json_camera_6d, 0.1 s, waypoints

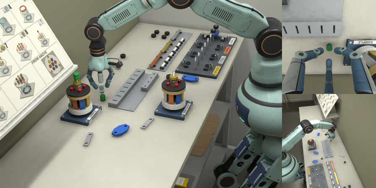R -159 -29 1798, 5 85 52, -80 35 -50, 33, tips 0 -25 146, 22 12 147, -21 12 147. Base. Camera 977, -4 -85 -52
{"arm": {"position": [-0.159, -0.029, 1.798], "rotation": [0.603, 0.391, -0.695, -0.796, 0.347, -0.495], "gripper": 0.033, "thumb": [0.000, -0.025, 0.146], "index": [0.022, 0.012, 0.147], "middle": [-0.021, 0.012, 0.147]}, "base": [0.000, 0.000, 0.000]}

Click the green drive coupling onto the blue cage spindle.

{"arm": {"position": [-0.159, -0.026, 1.800], "rotation": [0.594, 0.400, -0.698, -0.803, 0.343, -0.487], "gripper": 0.033, "thumb": [0.000, -0.025, 0.146], "index": [0.022, 0.012, 0.147], "middle": [-0.021, 0.012, 0.147]}, "base": [0.000, 0.001, 0.001]}
